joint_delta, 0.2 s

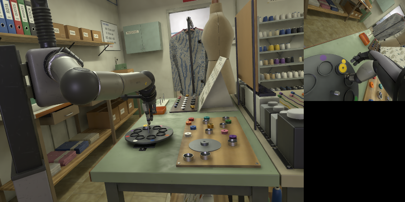R joints 132 104 34 133 -92 -52 -26, 348 -211 50, 0 0 -100, 59 81 0, 34, tips 12 16 104, 20 63 106, 6 62 105, -9 34 55. Torso joints 805. Base. Camera -76 -975 304, 49 85 -20, 85 -52 -11

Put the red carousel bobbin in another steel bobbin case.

R524347458422518613621500t500500500i500500500m500500500r500500501 B500500500
